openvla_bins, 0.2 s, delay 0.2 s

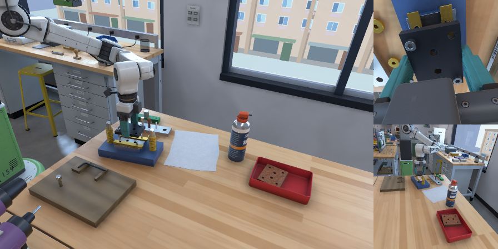R -218 15 1029, -4 86 51, -24 49 -84, 72. Base. Camera 667, 4 -86 -51

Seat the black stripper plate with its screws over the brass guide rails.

128 132 130 128 128 128 172 128 128 128
